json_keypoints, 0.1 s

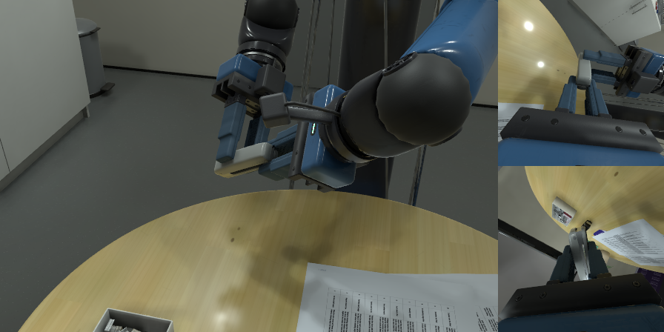R 558 -147 147, 82 0 -57, -40 71 -58, 27. L 580 -95 164, -44 -64 -63, -82 -1 57, 19. Camera 1100 6 499, -81 -21 -54, -25 97 0
{"right": {"points": [459.8, -147.3, 215.7, 568.0, -163.3, 161.1, 549.0, -130.0, 133.8]}, "left": {"points": [632.6, -19.1, 240.4, 563.8, -95.5, 175.5, 596.1, -95.3, 152.9]}}

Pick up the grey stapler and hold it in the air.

{"right": {"points": [459.2, -146.7, 215.4, 573.4, -174.6, 169.6, 542.2, -119.1, 124.5]}, "left": {"points": [632.5, -19.2, 240.4, 571.7, -95.5, 169.9, 588.2, -95.4, 158.4]}}
